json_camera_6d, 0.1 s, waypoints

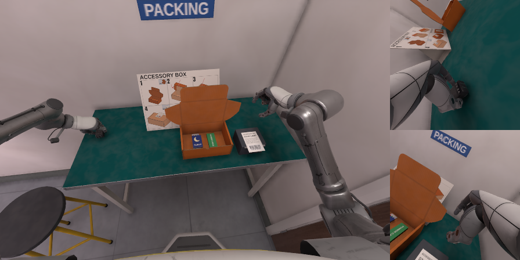R 265 -94 645, -25 35 90, -25 -92 29, 32, tips 13 18 134, 16 84 136, 7 47 80, -11 43 71. L -515 12 827, -7 33 94, -96 22 -15, 20, tips 14 -25 134, 16 -76 135, 7 -47 73, -11 -44 65. Base. Head -3 50. Camera 672, 0 -64 -77
{"right": {"position": [0.265, -0.094, 0.645], "rotation": [-0.935, 0.159, -0.317, -0.255, -0.924, 0.287], "gripper": 0.032, "thumb": [0.013, 0.018, 0.134], "index": [0.016, 0.084, 0.136], "middle": [0.007, 0.047, 0.080], "ring": [-0.011, 0.043, 0.071]}, "left": {"position": [-0.515, 0.012, 0.827], "rotation": [0.259, 0.916, -0.307, -0.963, 0.223, -0.149], "gripper": 0.020, "thumb": [0.014, -0.025, 0.134], "index": [0.016, -0.076, 0.135], "middle": [0.007, -0.047, 0.073], "ring": [-0.011, -0.044, 0.065]}, "base": [0.000, 0.000, 0.000], "head": [-0.051, 0.872]}

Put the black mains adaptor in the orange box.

{"right": {"position": [0.265, -0.094, 0.645], "rotation": [-0.933, 0.164, -0.320, -0.260, -0.922, 0.286], "gripper": 0.033, "thumb": [0.013, 0.017, 0.134], "index": [0.016, 0.084, 0.136], "middle": [0.007, 0.047, 0.080], "ring": [-0.011, 0.043, 0.071]}, "left": {"position": [-0.515, 0.000, 0.813], "rotation": [0.259, 0.916, -0.308, -0.964, 0.223, -0.148], "gripper": 0.005, "thumb": [0.014, -0.030, 0.133], "index": [0.016, -0.071, 0.134], "middle": [0.007, -0.047, 0.073], "ring": [-0.011, -0.044, 0.065]}, "base": [0.000, 0.000, -0.001], "head": [-0.054, 0.873]}
